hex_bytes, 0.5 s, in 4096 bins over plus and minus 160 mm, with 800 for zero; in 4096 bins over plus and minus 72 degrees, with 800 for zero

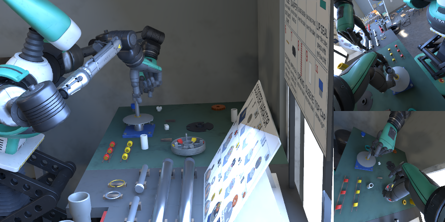R -99 450 1487, 0 100 0, 50 0 86, 28, tips 15 17 124, 15 77 125, 6 43 74, -10 41 66, -22 39 59. L -137 501 1646, -23 97 -1, 7 2 100, 10, tips 18 -29 107, 18 -63 108, 7 -45 63, -10 -43 56, -22 -42 51. Base. Camera 626, -2 32 95, 100 7 0

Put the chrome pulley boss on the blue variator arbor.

800800800800800800B618008008008008008008008008008008008008008008007918119CB800800800FFF800800800800800800800800800800800800800800800800800800
